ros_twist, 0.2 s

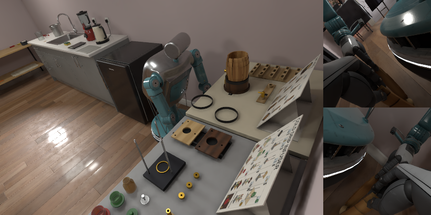R 310 -37 188, 0 19 -98, 0 98 19, 2, tips 16 37 124, 24 54 125, 6 54 125. L 309 53 186, 0 -21 -98, -4 98 -21, 3, tips 15 -37 124, 24 -54 125, 6 -55 125. Base. Camera 1160 -919 1575, -65 47 -60, 69 69 -21

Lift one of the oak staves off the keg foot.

right_twist: {linear: {x: 0.000, y: 0.000, z: -0.006}, angular: {x: 0.00, y: 0.00, z: 0.00}}
right_gripper: {position: 0.000}
right_thumb: {thumb_x: 0.000, thumb_y: 0.000, thumb_z: 0.000}
right_index: {index_x: 0.000, index_y: 0.000, index_z: 0.000}
right_middle: {middle_x: 0.000, middle_y: 0.000, middle_z: 0.000}
left_twist: {linear: {x: -0.001, y: 0.006, z: -0.007}, angular: {x: 0.00, y: 0.00, z: 0.00}}
left_gripper: {position: 0.000}
left_thumb: {thumb_x: 0.000, thumb_y: 0.000, thumb_z: 0.000}
left_index: {index_x: 0.000, index_y: 0.000, index_z: 0.000}
left_middle: {middle_x: 0.000, middle_y: 0.000, middle_z: 0.000}
cmd_vel: {linear: {x: 0.000, y: 0.000}, angular: {z: 0.00}}
